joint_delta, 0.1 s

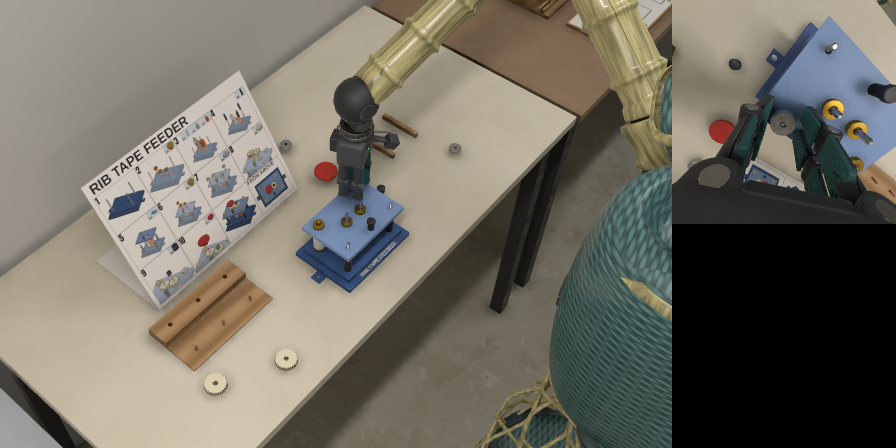R joints 134 27 40 113 -58 -56 49, 670 -105 120, 0 0 -100, -16 99 0, 36. Torso joints 570. Base. Camera 154 985 1486, 28 -56 -78, -89 -46 0

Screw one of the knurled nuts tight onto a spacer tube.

R469529542499462464254500 B500500500
